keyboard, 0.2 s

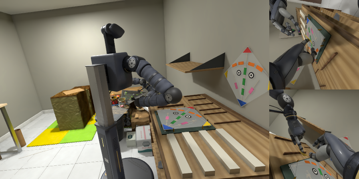R 134 410 1097, 54 64 54, 46 -77 45, 14, tips 15 26 125, 15 68 126, 7 44 74, -10 40 66, -22 40 59. L 182 462 1245, 72 69 9, -3 -9 99, 0, tips 33 -78 95, 27 -144 97, 5 -41 64, -10 -37 61, -22 -37 55. Base. Camera 1427, -3 27 96, 99 11 0

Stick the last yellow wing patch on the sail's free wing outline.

R> x1 L> a5 r1 w1 k3 q3 j6
